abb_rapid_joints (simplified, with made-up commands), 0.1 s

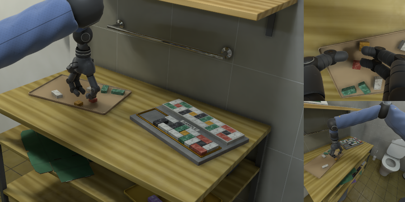R joints 115 23 -120 93 -70 22 66, 829 -104 55, 0 0 -100, -3 100 0, 26, tips 0 -25 159, 15 24 161, -15 24 161. Torso joints 540. Base. Camera -149 -1284 793, 69 57 -44, 66 -75 5
MoveAbsJ [115.1,23.0,-119.6,92.8,-69.6,22.0,66.0], v10, fine, tool0;
g_MoveTo 26.3;
Set_thumb [0.0,-25.1,158.9];
Set_index [15.2,23.7,160.7];
Set_middle [-15.2,23.6,160.5];
Set_torso [539.5];
Set_base [0.0,0.0,0.0];

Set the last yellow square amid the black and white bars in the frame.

MoveAbsJ [113.9,21.9,-118.8,93.1,-69.1,21.3,66.7], v200, fine, tool0;
g_MoveTo 26.5;
Set_thumb [0.0,-25.4,159.0];
Set_index [15.2,23.2,160.6];
Set_middle [-15.2,23.2,160.5];
